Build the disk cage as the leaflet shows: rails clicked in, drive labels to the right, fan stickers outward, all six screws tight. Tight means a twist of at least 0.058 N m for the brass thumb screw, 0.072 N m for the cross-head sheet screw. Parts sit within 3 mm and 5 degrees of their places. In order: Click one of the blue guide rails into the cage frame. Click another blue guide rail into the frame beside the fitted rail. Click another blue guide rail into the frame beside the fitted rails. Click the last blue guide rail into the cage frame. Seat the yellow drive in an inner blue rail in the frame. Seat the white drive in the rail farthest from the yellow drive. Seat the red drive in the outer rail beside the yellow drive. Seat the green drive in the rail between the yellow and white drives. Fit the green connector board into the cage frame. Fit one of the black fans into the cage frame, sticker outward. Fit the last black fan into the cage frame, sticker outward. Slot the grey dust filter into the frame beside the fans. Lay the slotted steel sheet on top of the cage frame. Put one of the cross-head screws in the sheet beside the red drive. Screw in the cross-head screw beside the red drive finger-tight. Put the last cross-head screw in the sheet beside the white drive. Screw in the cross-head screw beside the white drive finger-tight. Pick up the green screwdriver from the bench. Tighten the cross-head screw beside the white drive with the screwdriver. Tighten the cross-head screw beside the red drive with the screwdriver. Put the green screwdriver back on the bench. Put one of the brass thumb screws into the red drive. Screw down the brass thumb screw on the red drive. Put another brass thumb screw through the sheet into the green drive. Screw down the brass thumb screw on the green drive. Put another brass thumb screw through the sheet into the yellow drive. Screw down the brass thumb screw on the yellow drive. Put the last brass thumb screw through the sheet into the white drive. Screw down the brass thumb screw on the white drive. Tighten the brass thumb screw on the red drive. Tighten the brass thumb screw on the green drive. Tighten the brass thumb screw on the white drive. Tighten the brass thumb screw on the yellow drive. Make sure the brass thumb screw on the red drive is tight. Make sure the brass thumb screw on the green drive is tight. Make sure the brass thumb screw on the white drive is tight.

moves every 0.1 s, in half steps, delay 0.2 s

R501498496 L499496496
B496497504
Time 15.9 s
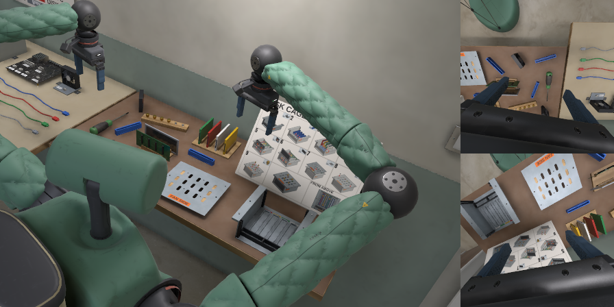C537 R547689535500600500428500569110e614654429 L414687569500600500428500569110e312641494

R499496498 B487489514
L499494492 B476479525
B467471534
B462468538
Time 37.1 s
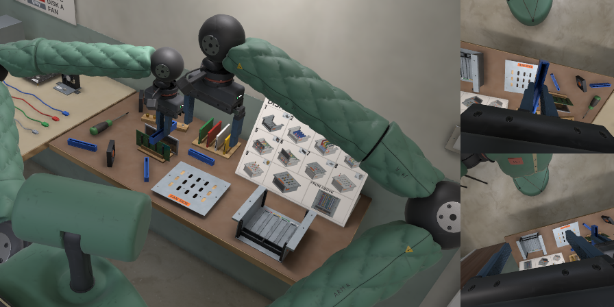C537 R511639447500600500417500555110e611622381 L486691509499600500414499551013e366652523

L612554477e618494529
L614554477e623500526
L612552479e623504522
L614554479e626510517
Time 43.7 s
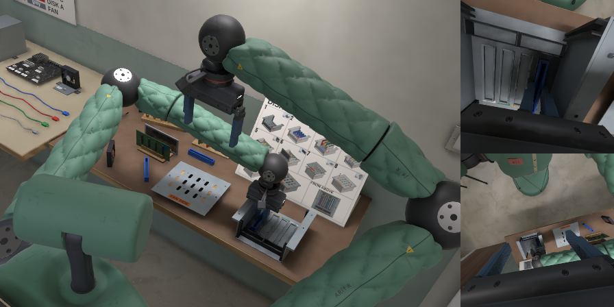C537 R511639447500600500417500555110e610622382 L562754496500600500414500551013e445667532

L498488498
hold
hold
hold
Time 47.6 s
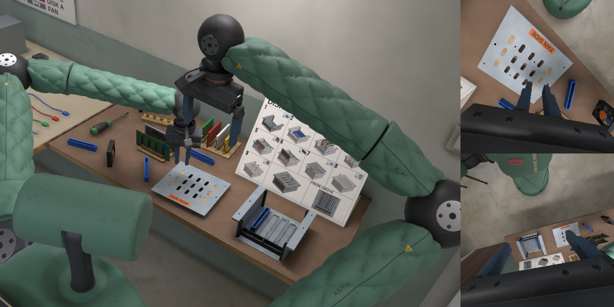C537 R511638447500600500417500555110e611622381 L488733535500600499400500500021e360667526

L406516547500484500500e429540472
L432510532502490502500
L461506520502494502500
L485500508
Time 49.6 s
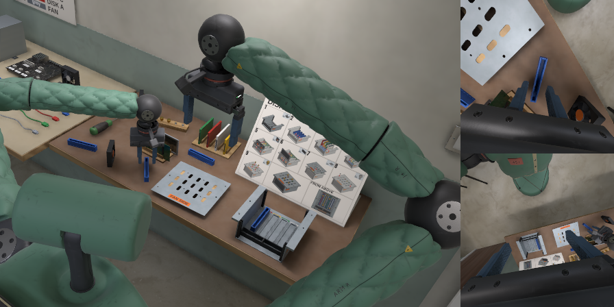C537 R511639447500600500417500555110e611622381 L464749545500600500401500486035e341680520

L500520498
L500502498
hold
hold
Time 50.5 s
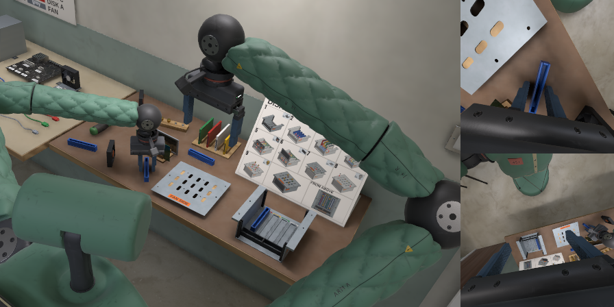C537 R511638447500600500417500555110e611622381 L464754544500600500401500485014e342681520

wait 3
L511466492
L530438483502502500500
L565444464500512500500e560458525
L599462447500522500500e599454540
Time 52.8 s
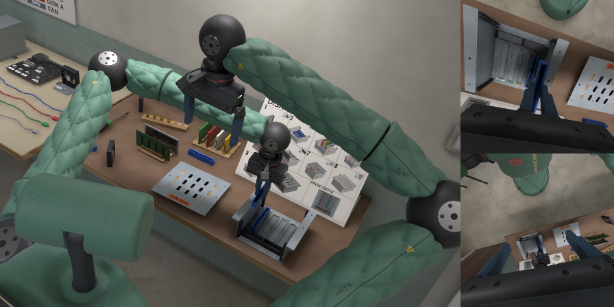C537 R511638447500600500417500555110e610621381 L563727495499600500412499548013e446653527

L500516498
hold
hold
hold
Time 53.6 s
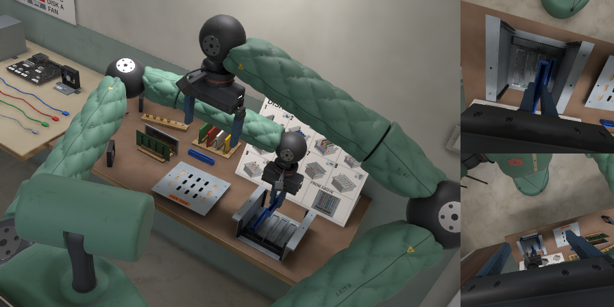C537 R512639447500600500417500556110e610621381 L569730492500600500414500551013e449656527

L494498501
L492498501
hold
hold
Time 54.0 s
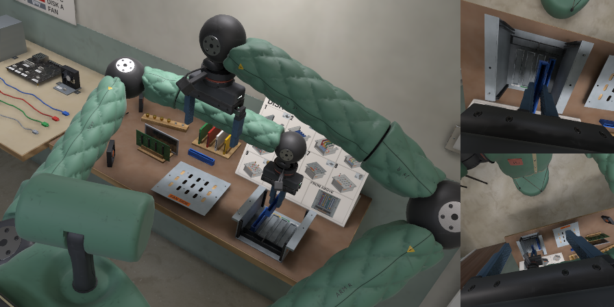C537 R511638447500600500417500555110e610621381 L568730492500600500414500551013e449656527

L498498500
L496508499
L496522499e509514503
L496544499e513526506
L498560500e516538510
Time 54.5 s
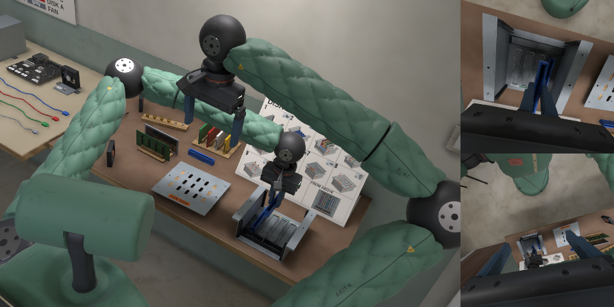C537 R511639447500600500417500555110e610621381 L568732492500600500414500551013e449656528

L498568500e516540510
L498566498
L498546498
L498522498
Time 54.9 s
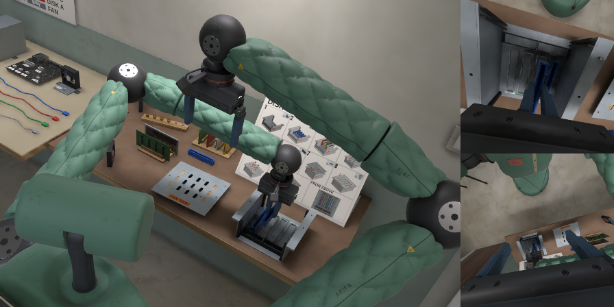C537 R511639447500600500417500555110e610621381 L568746492500600499414500551013e451663529

L496508499
hold
hold
hold
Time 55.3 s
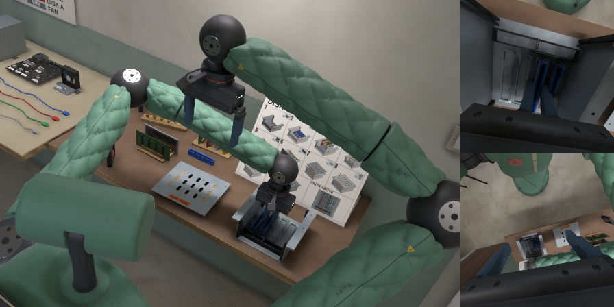C537 R511638447500600500417500555110e610621381 L568751492500600500414500551013e451665530

hold
hold
L500498498
hold
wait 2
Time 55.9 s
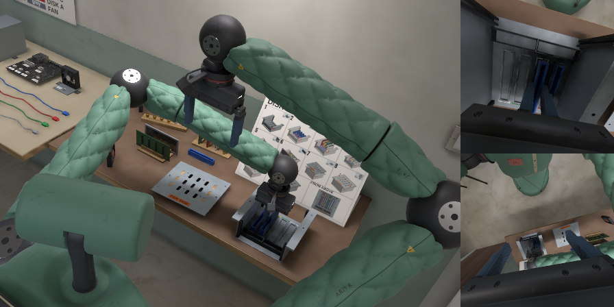C537 R511639447500600500417500555110e610621381 L568752492500600500414500551013e452665530

L500498498
L502500498500502500500
L502502500
L498504500
hold
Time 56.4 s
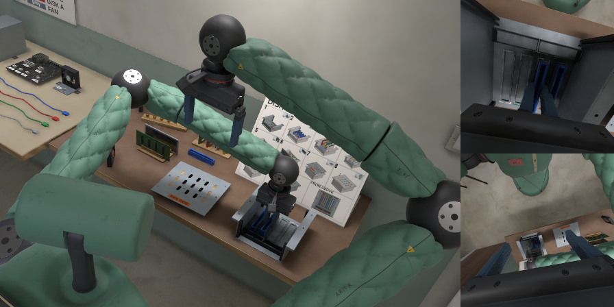C537 R511639447500600500417500555110e610621381 L569752492500600499414500552013e452666530

L496502499
L497502496
L499504496
L500504498
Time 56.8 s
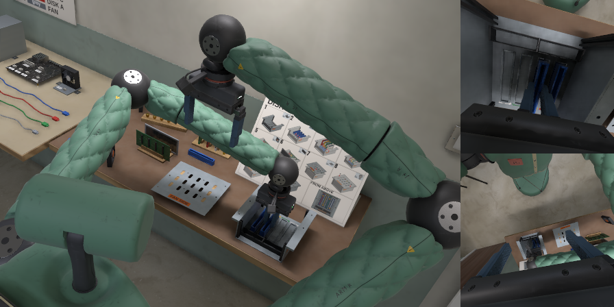C537 R511638447500600500417500555110e610621381 L568753492500600500415500552013e452666530

L500504498
L500506498
L500510498
L500516498
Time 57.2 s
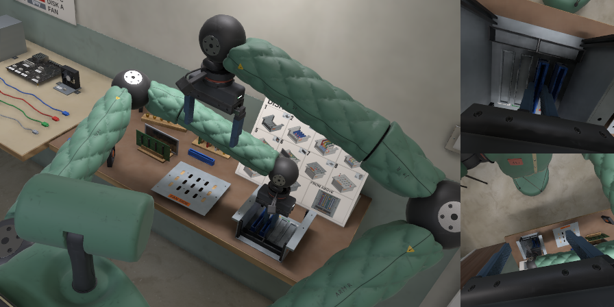C537 R511638447500600500417500555110e610621381 L568753492500600500414500551013e453666530

L500522498
hold
hold
L500508498
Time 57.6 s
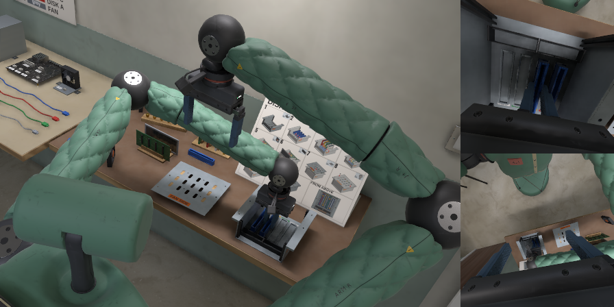C537 R511638447500600500417500555110e610622382 L568754492499600500414500552013e453667530

L500498498
L500492498e504502499
L500488498e506496497
Le504500499
hold
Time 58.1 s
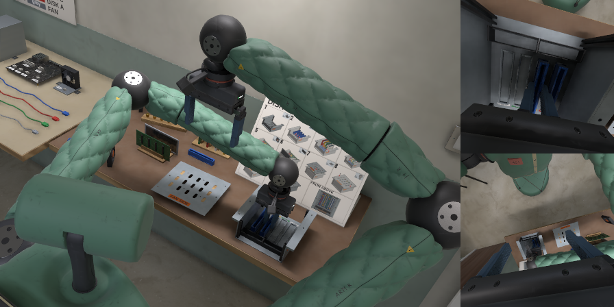C537 R512639447500600500417500556110e610622381 L569754492499600499414500552013e453666530

L498488498
hold
hold
hold
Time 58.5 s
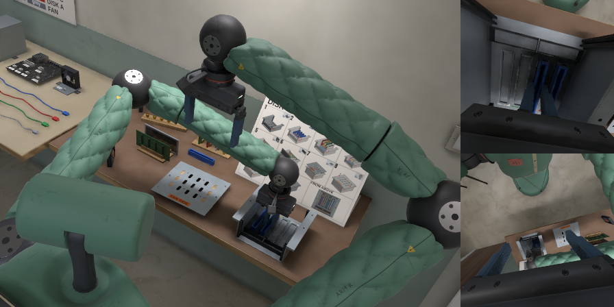C537 R511638447500600500417500555110e610621381 L569753492500600500414500552013e453665530

L498496498
L498498498
L498498498
hold
L498496498
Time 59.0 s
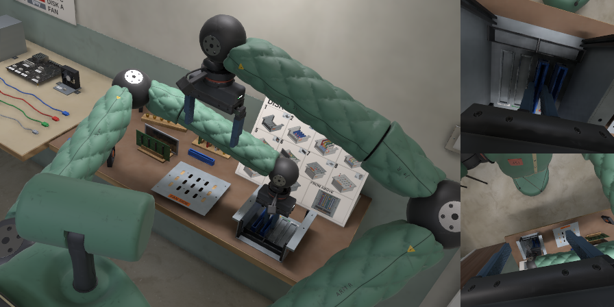C537 R511638447500600500417500555110e610621381 L569753492500600500414500552013e453666530

hold
hold
L498496498500500500510
L498496498500500500508
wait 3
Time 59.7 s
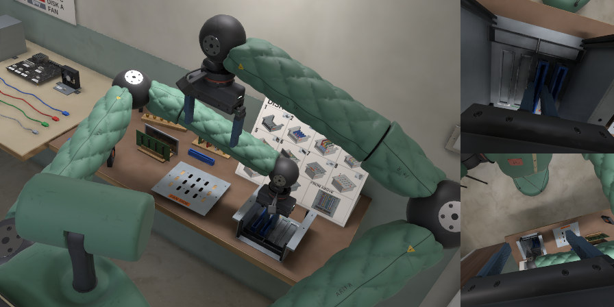C537 R511638447500600500417500555110e610621381 L569753492499600499414500552022e453666530

hold
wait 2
L498466498
L496432503500506500500
L486406514502520498500e475472498
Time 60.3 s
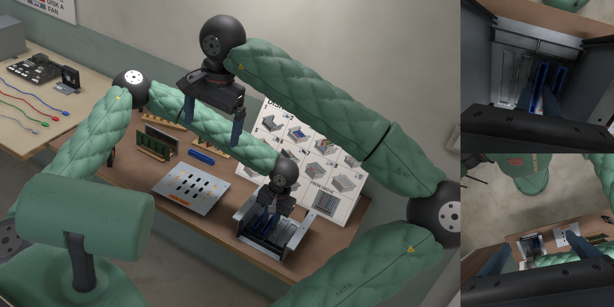C537 R511639447500600500417500555110e610621381 L569753492499600499414500552021e452665530

L474404528500534498500e462474502
L461428550500548500500
L449464566500554500500
L438490582500556500500
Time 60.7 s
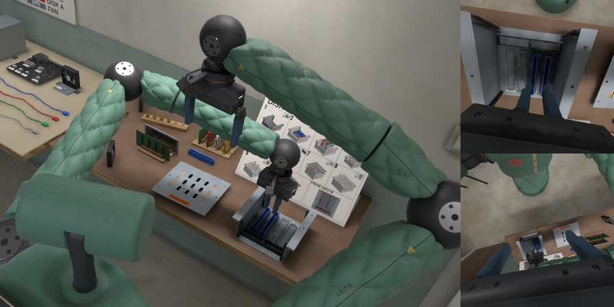C537 R511638447500600500417500555110e610621381 L565734497500600500426500567021e443659530

L431502591500554500500e427536525
L429506594500550500500e426534521
L429506592500548500500e428536519
L429508592502548502500e429534515
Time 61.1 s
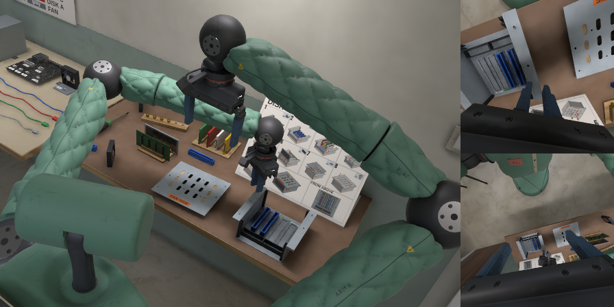C537 R511639447500600500417500556110e610621381 L552732516500600499460501592021e425665536

L429508594502548502500e435536512
L431508591500548500500e439536509
L429508596500548500500e438534507
L431508591502548500500e444532504
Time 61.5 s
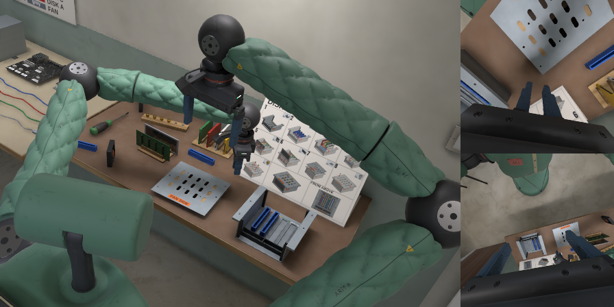C537 R511638447500600500417500555110e610621381 L536734536500600500496500600021e407672538

L431508593502548500500e452532503
L436506583502544500500e460528502
L443504575502540500500e468522501
L459504553500530502500
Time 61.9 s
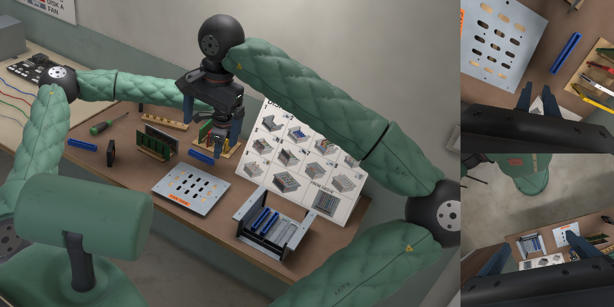C537 R511639447500600500417500555110e610621381 L520737558501600499532500595021e394677538

L478502530500518502500
L492498511
hold
hold
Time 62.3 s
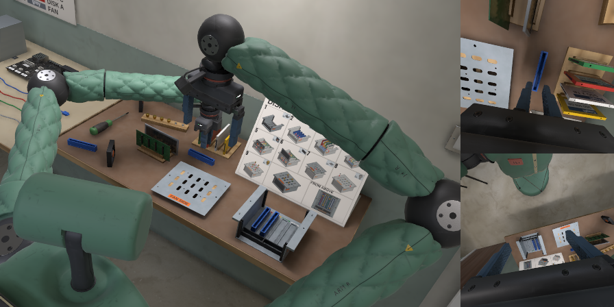C537 R511639447500600500417500555110e611621381 L513738568500600499550501587021e389679538

L500496498
hold
hold
hold
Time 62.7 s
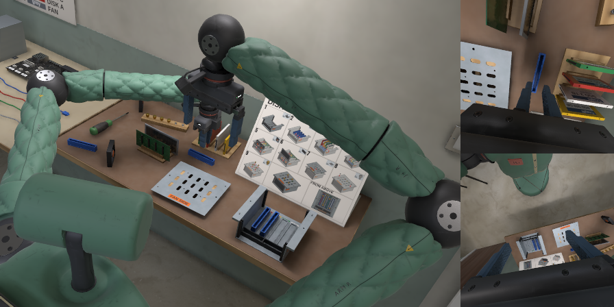C537 R511638447500600500417500555110e610621381 L512738569500600500550500587021e389679538

hold
hold
L501496496
L503496493
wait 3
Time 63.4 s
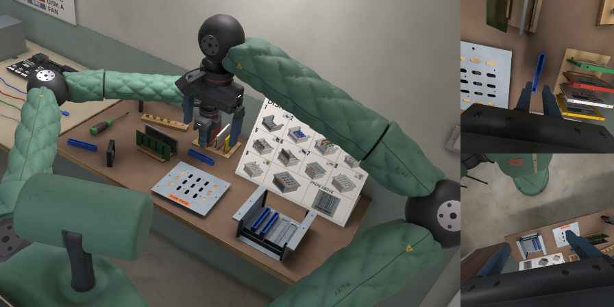C537 R511638447500600500417500555110e610621381 L513738568500600500550500587021e390679538

L496520501500500500514
L492544501
L490552501502502500500e505524505
L492548501
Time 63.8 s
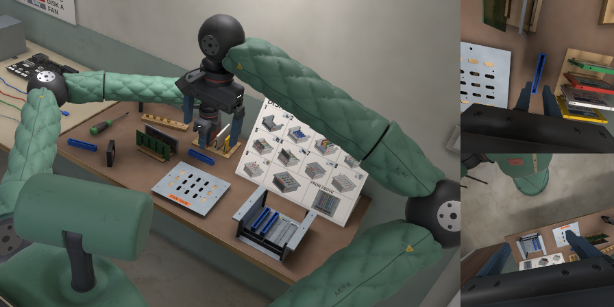C537 R511638447500600500417500555110e610621381 L512743568500600499550501587035e389682538

L498542498
L499534496
L501518496
hold
